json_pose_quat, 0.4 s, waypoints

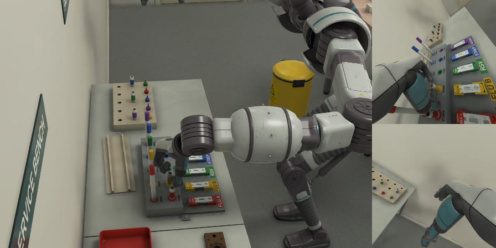R 659 -160 283, 0 0 -100, 100 0 0, 119, tips 21 -14 152, 30 130 154, 6 130 155. L 707 613 53, 15 4 -99, -45 89 -3, 16, tips 24 -33 133, 26 -84 135, 9 -54 92. Camera 792 1739 1014, -10 -82 -57, -99 11 1
{"right": {"position": [0.659, -0.160, 0.283], "rotation": [0.000, -0.707, -0.707, 0.000], "gripper": 0.119, "thumb": [0.021, -0.014, 0.152], "index": [0.030, 0.130, 0.154], "middle": [0.006, 0.130, 0.155]}, "left": {"position": [0.707, 0.613, 0.053], "rotation": [0.080, -0.231, 0.970, 0.002], "gripper": 0.016, "thumb": [0.024, -0.033, 0.133], "index": [0.026, -0.084, 0.135], "middle": [0.009, -0.054, 0.092]}}

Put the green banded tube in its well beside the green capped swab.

{"left": {"position": [0.664, 0.588, 0.101], "thumb": [0.025, -0.032, 0.133]}}
